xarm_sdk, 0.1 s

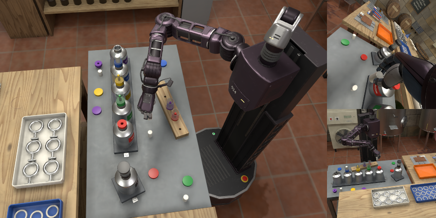R 456 -143 234, 0 0 -100, 66 75 0, 16, tips 13 22 105, 20 51 105, 5 51 106, -8 35 48, -18 35 43. Base. Camera 715 400 1250, -27 -45 -85, -88 47 4
arm.set_servo_cartesian([455.7, -142.6, 234.0, -179.7, 0.1, 138.8])
arm.set_gripper_position(174)
arm.move_thumb(13.3, 21.6, 104.7)
arm.move_index(20.0, 50.6, 105.0)
arm.move_middle(4.7, 50.8, 105.8)
arm.move_ring(-8.0, 34.6, 48.0)
arm.move_little(-18.1, 35.2, 43.2)
base.move(0.0, 0.0, 0.0)

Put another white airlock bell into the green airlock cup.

arm.set_servo_cartesian([478.6, -186.3, 266.8, -179.6, 0.0, 138.8])
arm.set_gripper_position(15)
arm.move_thumb(13.2, 32.6, 102.2)
arm.move_index(19.2, 46.3, 103.9)
arm.move_middle(4.7, 44.6, 102.9)
arm.move_ring(-8.9, 35.4, 47.1)
arm.move_little(-17.9, 35.4, 43.2)
